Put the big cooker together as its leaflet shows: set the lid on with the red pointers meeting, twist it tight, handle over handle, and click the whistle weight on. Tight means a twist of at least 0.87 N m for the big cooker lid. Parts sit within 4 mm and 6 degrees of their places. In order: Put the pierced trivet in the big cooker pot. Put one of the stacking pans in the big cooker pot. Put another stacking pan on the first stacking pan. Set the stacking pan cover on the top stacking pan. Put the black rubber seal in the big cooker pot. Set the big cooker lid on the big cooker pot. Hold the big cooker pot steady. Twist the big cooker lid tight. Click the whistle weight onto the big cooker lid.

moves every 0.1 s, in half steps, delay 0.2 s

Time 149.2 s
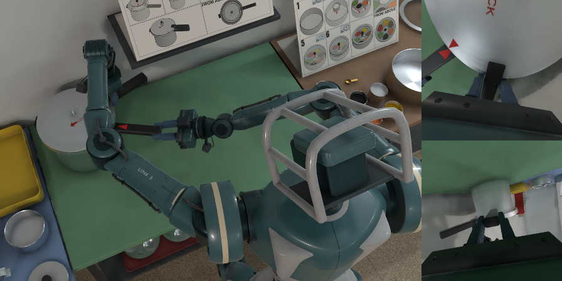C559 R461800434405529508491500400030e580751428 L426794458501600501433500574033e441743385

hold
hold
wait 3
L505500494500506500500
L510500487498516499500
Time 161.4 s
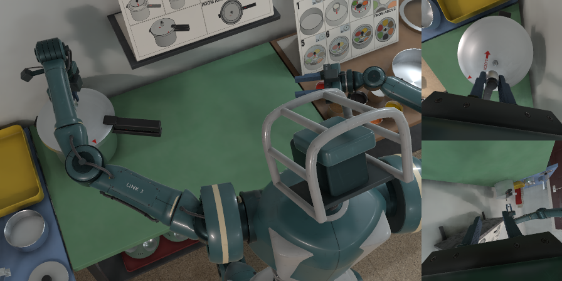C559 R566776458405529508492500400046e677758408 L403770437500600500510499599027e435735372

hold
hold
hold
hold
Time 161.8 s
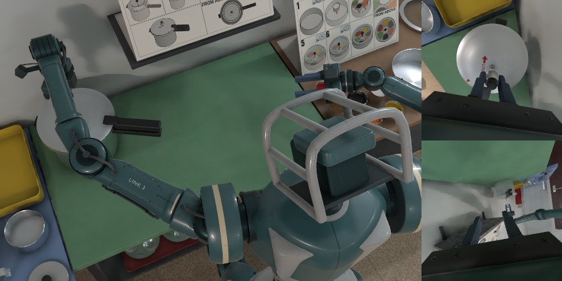C559 R566776458405529508492500400046e677758408 L402769438500600501510499599027e435734373

L502500501498500499500
hold
hold
L500500500
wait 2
L502514501
L502530501
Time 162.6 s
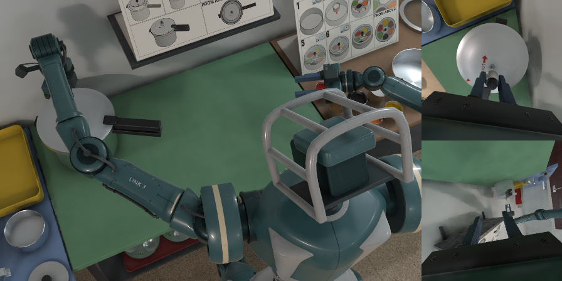C559 R566776458405529508492500400046e677759408 L402769438500600500510500599027e435734374

L500538500503500500500
L502538501
L502532501
L502526501
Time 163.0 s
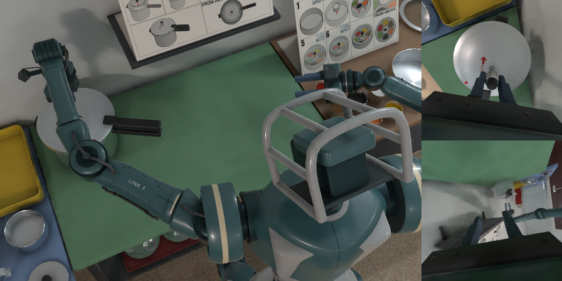C559 R566776458405529508492500400046e677759408 L402775438500600501510499599027e434738372

L500522500
L500522500
L500520500
L500514500
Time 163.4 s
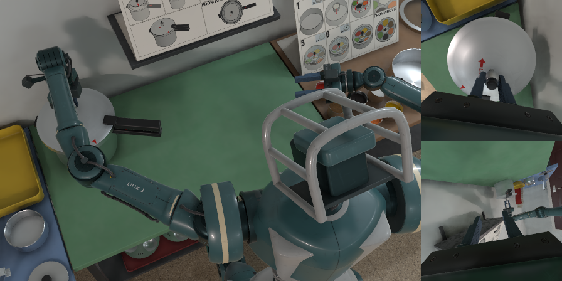C559 R566776458405529508492500400046e677758408 L402780438500600501510499599027e433740371

L500512500
L499510502
L499512502
L499512502498500499500
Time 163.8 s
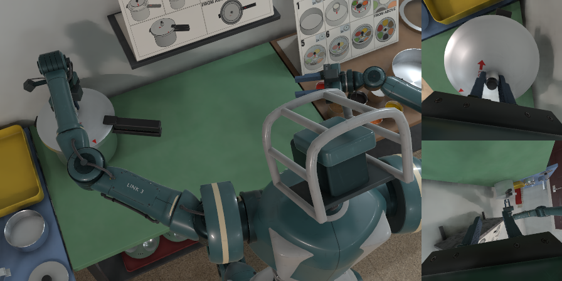C559 R566776458405529508492500400046e677758408 L402783438500600502510498600027e433741370

hold
hold
L499506502
L499502502
L499498502
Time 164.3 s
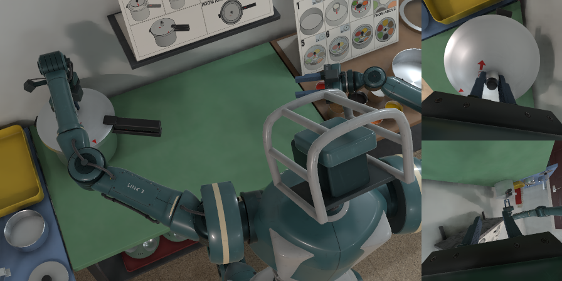C559 R566776457405529508492500400046e677759408 L402783438500600501510499600027e433741370

L500494503
hold
hold
L500500500
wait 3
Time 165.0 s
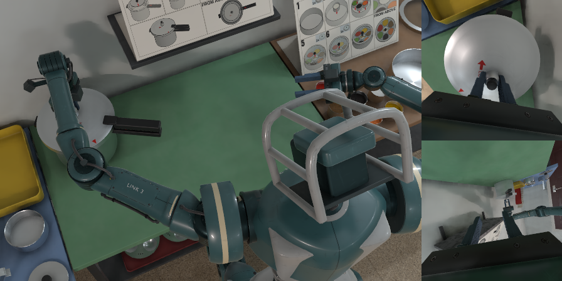C559 R566776458405529508492500400046e677758408 L402783438500600501510499600027e433741370

L500500500500500500519
hold
hold
hold
hold
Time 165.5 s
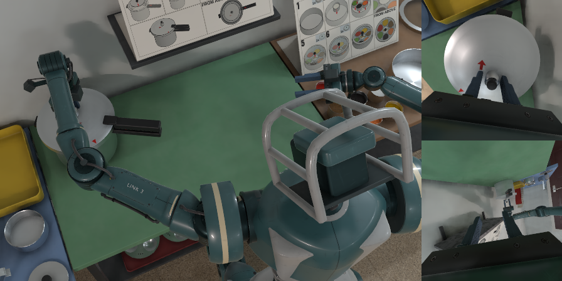C559 R566776458405529508492500400046e677758408 L402783438500600501510499600043e433741370

hold
L500492500
L499474502
L500456503502500501500
L502444501504500505500
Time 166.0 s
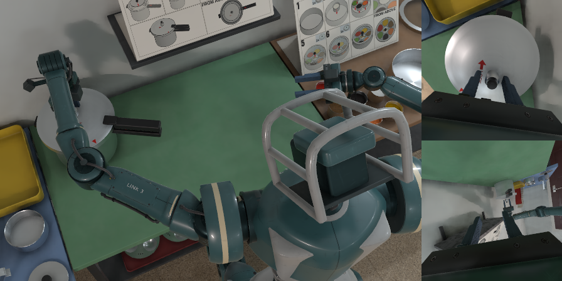C559 R566776458405529508492500400046e677758408 L402781438500600501510499600046e433740371

L509446492507500508500
L529462471510500510500
L547478453512500511500
L564488438513500512500
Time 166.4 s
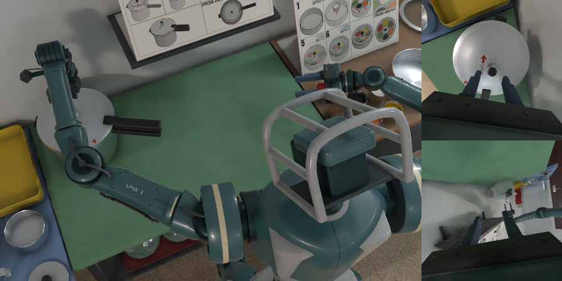C559 R566776458405529508492500400046e677759408 L405771436495600506510495599046e431738365

L571494431513500512500
L571498431513500512500
L565498436512500511500
L550500453507500508500
